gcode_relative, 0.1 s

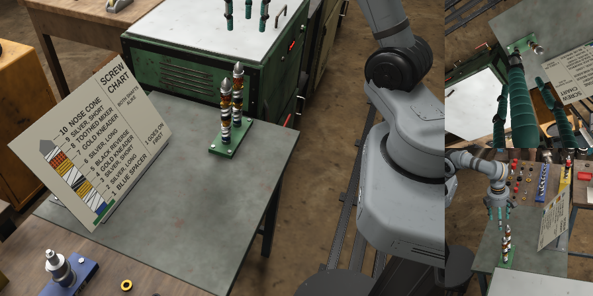R 502 -297 385, -1 0 -100, -19 98 1, 80. Base. Camera 265 612 841, 23 -67 -70, -95 -32 -1

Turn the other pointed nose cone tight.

M2
